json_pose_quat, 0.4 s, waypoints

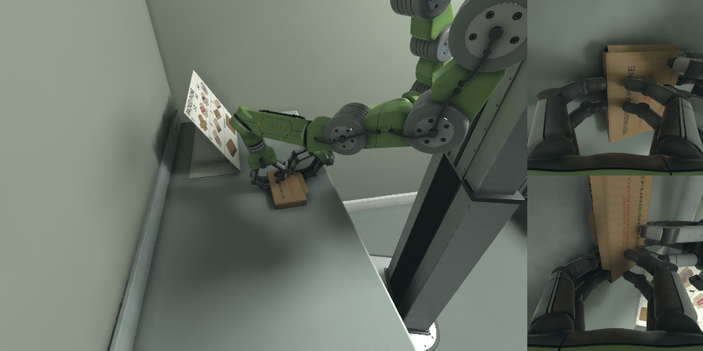R 387 -69 33, 71 21 -67, 65 19 74, 24, tips 18 -20 147, 18 20 147, -18 20 146, -18 -20 147. L 463 -20 21, -28 -8 -96, -92 -27 29, 21, tips 18 18 130, 18 -18 131, -18 -18 131, -18 18 130. Base. Camera 346 709 643, 15 -76 -63, -99 -15 -5
{"right": {"position": [0.387, -0.069, 0.033], "rotation": [0.243, 0.548, 0.732, 0.322], "gripper": 0.024, "thumb": [0.018, -0.020, 0.147], "index": [0.018, 0.020, 0.147], "middle": [-0.018, 0.020, 0.146], "ring": [-0.018, -0.020, 0.147]}, "left": {"position": [0.463, -0.020, 0.021], "rotation": [0.115, 0.793, -0.592, -0.088], "gripper": 0.021, "thumb": [0.018, 0.018, 0.130], "index": [0.018, -0.018, 0.131], "middle": [-0.018, -0.018, 0.131], "ring": [-0.018, 0.018, 0.130]}, "base": [0.000, 0.000, 0.000]}

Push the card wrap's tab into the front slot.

{"right": {"position": [0.364, -0.074, 0.037], "rotation": [0.220, 0.552, 0.748, 0.296], "thumb": [0.019, -0.020, 0.147], "middle": [-0.018, 0.020, 0.147]}, "left": {"position": [0.462, -0.019, 0.017], "rotation": [0.114, 0.793, -0.592, -0.089], "gripper": 0.020, "thumb": [0.018, 0.018, 0.131], "index": [0.018, -0.017, 0.131], "ring": [-0.018, 0.020, 0.132]}}
